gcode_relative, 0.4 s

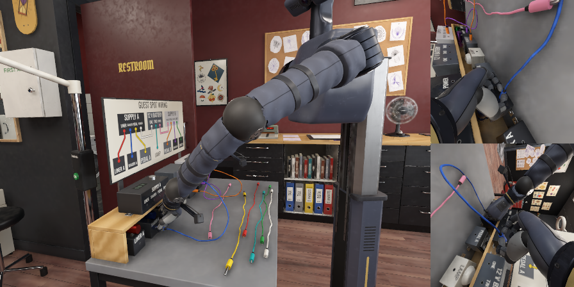R 504 -45 163, 71 -21 -68, 28 96 0, 2, tips 17 34 106, 19 57 108, 7 45 63, -11 43 57, -22 42 51. L 614 67 21, 64 -5 -76, 29 94 19, 1, tips 20 -34 108, 19 -56 107, 6 -45 63, -10 -43 56, -22 -42 51. Base. Camera 422 816 435, -1 -99 -16, -100 1 -3

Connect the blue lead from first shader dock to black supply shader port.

T1 G91 G1 X0.0 Y0.0 Z0.0 A0.0 B0.0 C0.0 S0.3
T2 G91 G1 X1.4 Y-0.5 Z1.1 A-7.6 B1.0 C-0.1 S0.0
